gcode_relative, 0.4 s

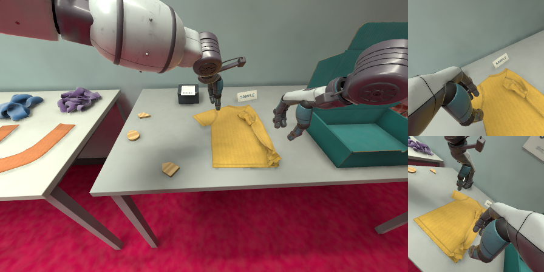R 618 -304 164, 3 1 -100, 99 16 3, 39, tips 21 29 153, 30 87 154, 6 88 155. L 830 -113 148, 0 -17 -99, -100 1 0, 36, tips 21 -30 153, 30 -86 155, 6 -86 155. Base. Head -5 42. Camera 248 -7 490, 74 -7 -67, -9 -100 0

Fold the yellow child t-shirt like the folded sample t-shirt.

T1 G91 G1 X2.6 Y-7.2 Z-7.1 A1.7 B-1.9 C13.9 S42.5
T1 M100 (thumb) 0.3 -2.2 0.0
T1 M100 (index) 0.0 1.0 0.0
T1 M100 (middle) 0.0 1.3 0.0
T2 G91 G1 X0.0 Y0.0 Z0.0 A0.0 B0.0 C0.0 S35.8
